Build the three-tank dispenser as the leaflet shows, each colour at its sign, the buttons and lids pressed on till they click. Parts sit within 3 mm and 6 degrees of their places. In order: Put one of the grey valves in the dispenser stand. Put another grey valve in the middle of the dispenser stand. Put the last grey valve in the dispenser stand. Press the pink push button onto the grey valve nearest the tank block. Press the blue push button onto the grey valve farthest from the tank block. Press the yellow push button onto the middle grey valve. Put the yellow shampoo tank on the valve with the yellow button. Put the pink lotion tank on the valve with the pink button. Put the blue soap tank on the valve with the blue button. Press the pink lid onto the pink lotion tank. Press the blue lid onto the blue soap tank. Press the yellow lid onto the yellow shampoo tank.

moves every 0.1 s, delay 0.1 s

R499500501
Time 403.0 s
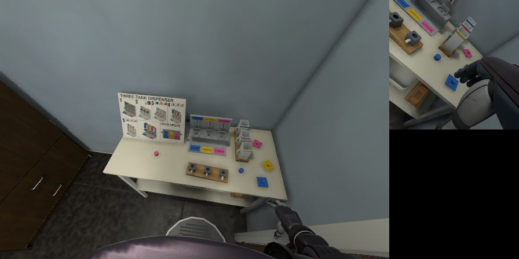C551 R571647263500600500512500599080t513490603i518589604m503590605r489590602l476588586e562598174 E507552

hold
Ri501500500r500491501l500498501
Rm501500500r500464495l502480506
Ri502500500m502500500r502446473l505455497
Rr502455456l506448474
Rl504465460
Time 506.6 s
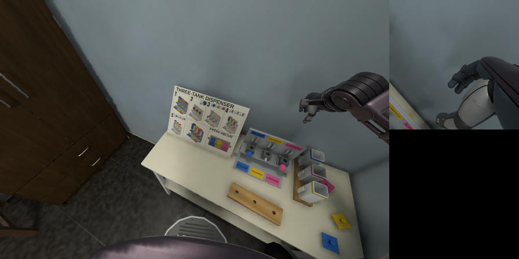C551 R599589335515599501530495595039t513514605i520565605m505565606r492534555l482533550e613560254 E507552

B483450500
B484454500
B487462500
B490473500
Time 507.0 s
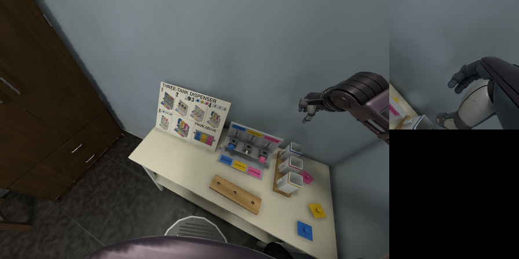C551 R598589335515599501530494595039t513514605i520565605m505565606r492534555l482533550e613560255 E507552

B494484500
hold
hold
hold
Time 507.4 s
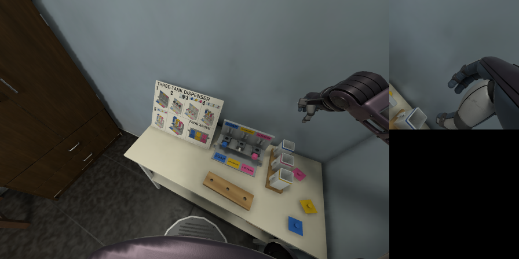C551 R597589335515599501530494595039t513514605i520565605m505565606r492534555l482533550e615560254 E507552

hold
hold
hold
hold
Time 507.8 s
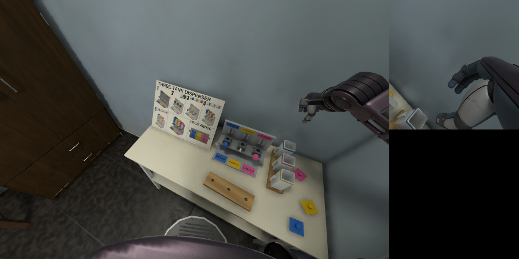C551 R598589335515599501530494595039t513514605i520565605m505565606r492534555l482533550e615560253 E507552

hold
hold
R499502500
R499509499e500509499
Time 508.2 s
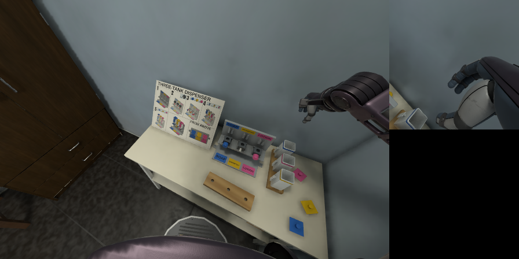C551 R598589335515599501530494595039t513514605i520565605m505565606r492534555l482533550e615560253 E507552

R499517499e500516499
R499523500e501520498
R499524500e501521499
R499523500e500524499
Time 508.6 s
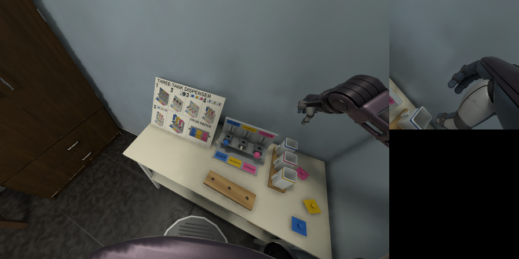C551 R598591335515599501530495595039t513514605i520565605m505565606r492534555l482533550e615559253 E507552

R499520499e500521499
R499517499e500518500
R499519499e500520500
R499521500e500523500
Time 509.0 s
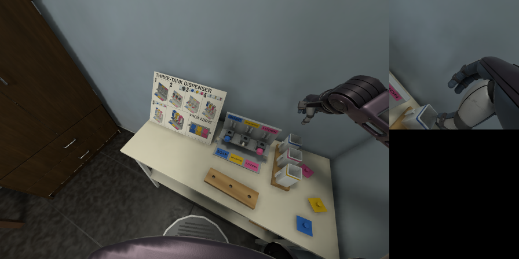C551 R598591335515599501530494595039t513514605i520565605m505565606r492534555l482533550e616559253 E507552

R499523500e500523499
R499519500e500520500
R498519500e500520500
R498517499e500520500
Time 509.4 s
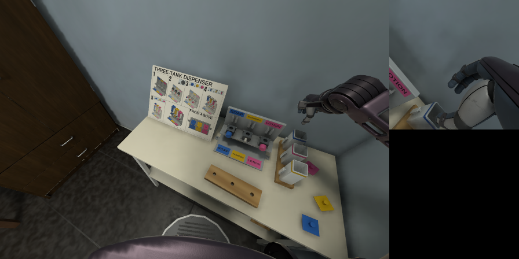C551 R598590335515599501530494595039t513514605i520565605m505565606r492534555l482533550e615559253 E507552

R499512499e500517500
hold
R499500500
hold
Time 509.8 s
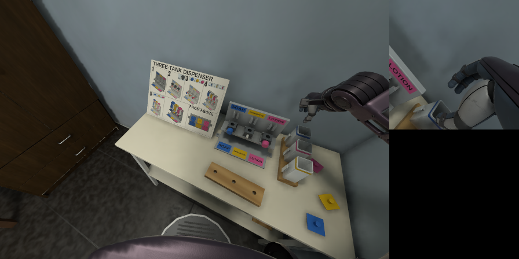C551 R598589335515599501530494595039t513514605i520565605m505565606r492534555l482533550e615560253 E507552

hold
hold
R499498500500494500500
R499496501499487499500e503492493
R500496503499483499500
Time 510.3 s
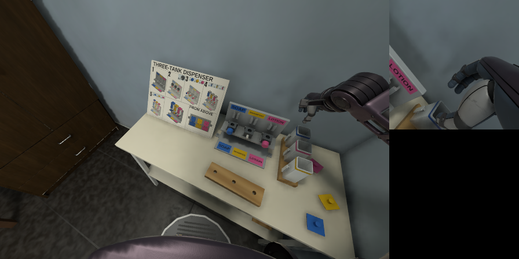C551 R598589335515599501527495596039t513514605i520565605m505565606r492534555l482533550e616560253 E507552

R499497505499482499500
R499500506499481499500
R499501508499481499500
R500503509499481498500
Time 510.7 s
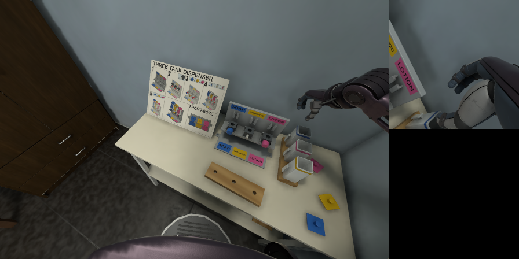C551 R598588337516599503502496600039t513514605i520565605m505565606r492534555l482533550e616557251 E507552

R500504511499482498500
R499506512499482498500
R499508513500481498500
R499510513500481498500
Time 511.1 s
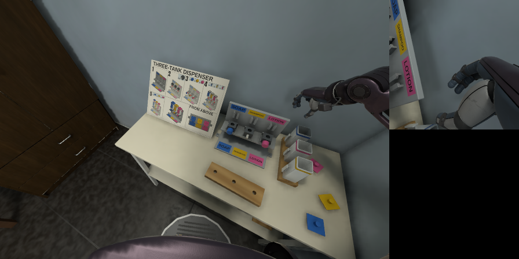C551 R599590342517598507473498596039t513514605i520565605m505565606r492534555l482533550e615559255 E507552

R499512513500481498500
R498513513499481498500
R498515514499481497500
R498516513500481497500
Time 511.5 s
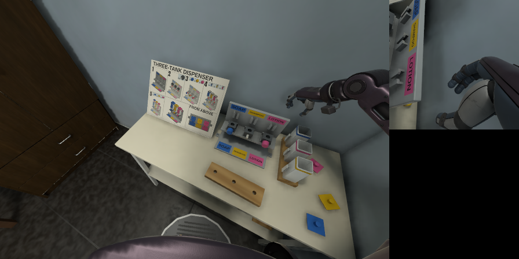C551 R599595348517598510448500585039t513514605i520565605m505565606r492534555l482533550e612562261 E507552

R498517512500481496500
R498516510500482496500
R497517510499483496500
R497519509500488497500
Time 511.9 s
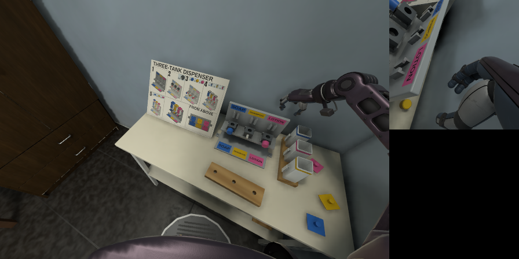C551 R598601353518597514430503571039t513514605i520565605m505565606r492534555l482533550e610564266 E507552

R497519508500494498500
R498513504
hold
hold
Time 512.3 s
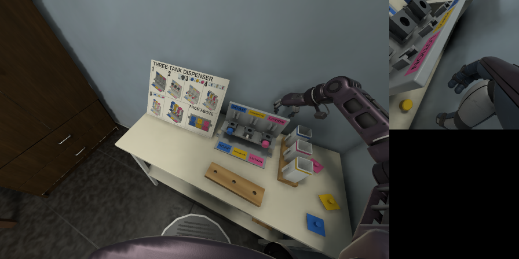C551 R598609356519597515422505562039t513514605i520565605m505565606r492534555l482533550e606567271 E507552

hold
hold
R500515504
R500533508
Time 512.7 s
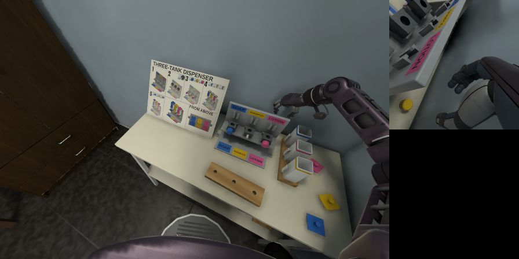C551 R598609356519597516422505562039t513514605i520565605m505565606r492534555l482533550e606567271 E507552

R499544508
R499546507
R499547504
R498544502
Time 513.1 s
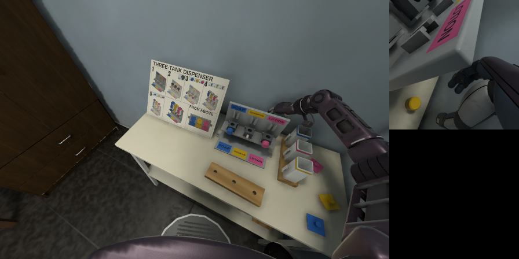C551 R598625359519597515422505563039t513514605i520565605m505565606r492534555l482533550e602574275 E507552

R498528500
R499510500
hold
hold
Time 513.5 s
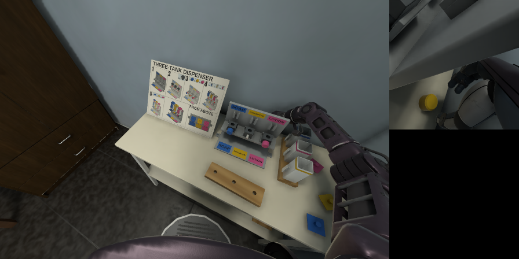C551 R598637360519597515422505563039t513514605i520565605m505565606r492534555l482533550e597580277 E507552

hold
R499499499
R499503499
R498511499
R498517499500499500500
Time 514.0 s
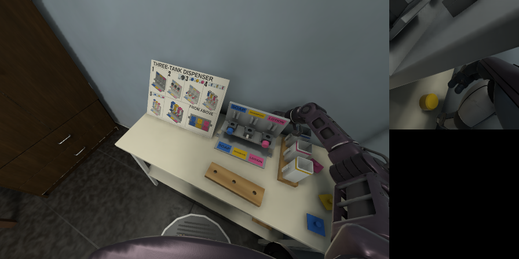C551 R598638360519597516422505563039t513514605i520565605m505565606r492534555l482533550e597580277 E507552

R499518499
R499516499
R499514499
R498510499
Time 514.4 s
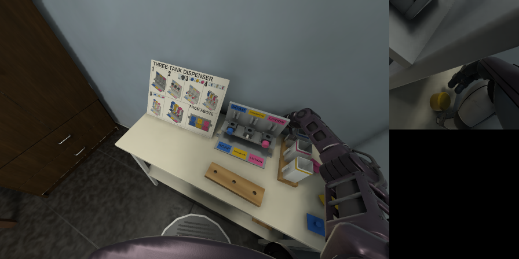C551 R598646360519597516422505562039t513514605i520565605m505565606r492534555l482533550e594583279 E507552

R499506500
R499503500
hold
hold
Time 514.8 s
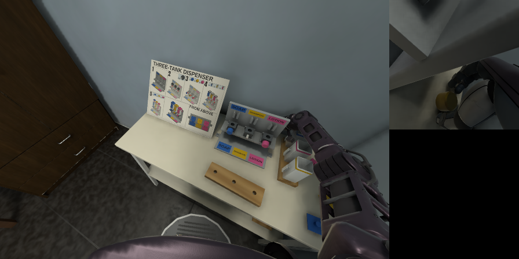C551 R598649360519597516422505562039t513514605i520565605m505565606r492534555l482533550e592585281 E507552

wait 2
Rt500505500i500495500m501495500
hold
Rt500505500i500495500m500495500
Rt500504500i500495500m500494500
Rt500504500i500495500m500494500
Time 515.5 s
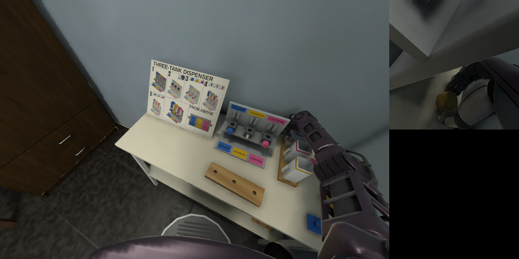C551 R598648360519597516422505562030t513518605i520560605m506560606r492534555l482533550e592585281 E507552

Rt500504500i500495500m500494500
Rt500505500i500495500m500494500
Rt500500499i500495500m500499500
Rt500505499i500498500m500498499
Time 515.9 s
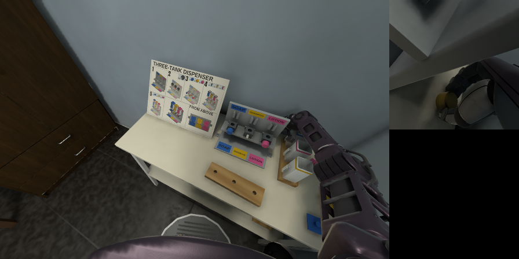C551 R598648360519597516422505562021t513520605i520555606m505554606r492534555l482533550e592585281 E507552

Rt501512497i499496498m500495497r500500498l501500498
Rt502518495i499494497m499492496
Rt502518495r500500497
Rt501517495i499492498m499492497l500500498
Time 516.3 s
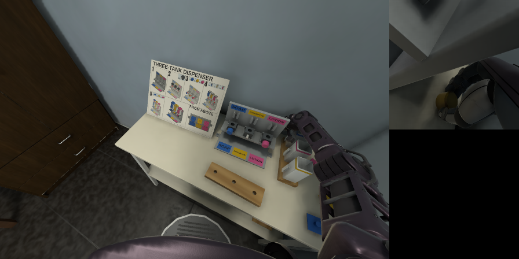C551 R598648360519597516422505562020t513522604i520554605m505554605r492534554l482533549e592585281 E507552

R499497499m500492497r500500498
R499494499r500500498l500500498
R499489499r500500498l501500498
R499485499e509491496
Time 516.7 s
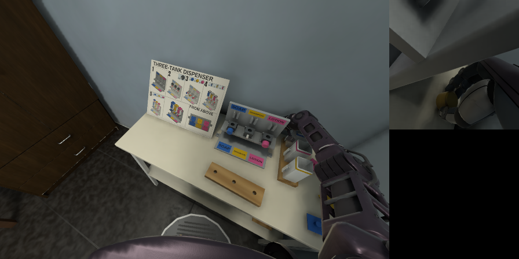C551 R598648360519597516422505562019t513522604i520554605m505554605r492534552l482533547e592585280 E507552

R499483499r500500498l500501498
R499483499
R499488499
Rr500501498l500501499
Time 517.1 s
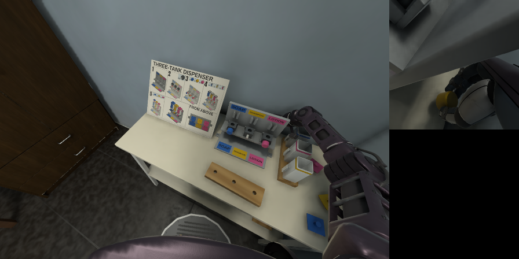C551 R598641360519597516422505562019t513522604i520554605m505554605r492534550l482534544e596581279 E507552

hold
hold
R499478498
R499456497t500516495r499501499l500500499
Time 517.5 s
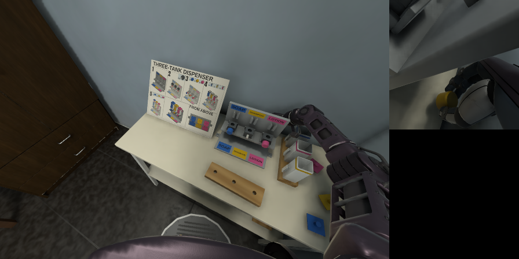C551 R598640360519597516422505562019t513522604i520554605m505554605r492534548l482535543e596581278 E507552

R500443494
R499445492
R500447491
R499454491500501500500
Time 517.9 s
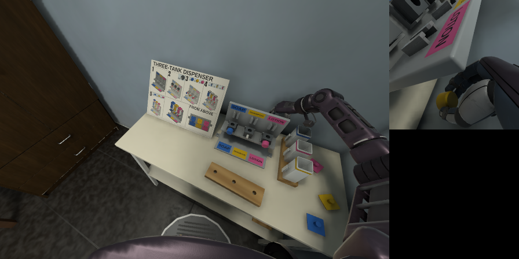C551 R598618358519597516422505562019t513523604i520554605m505554605r491535547l482535543e603573274 E507552

R499471493e508486494
R499489496e504492496
R499498499
hold
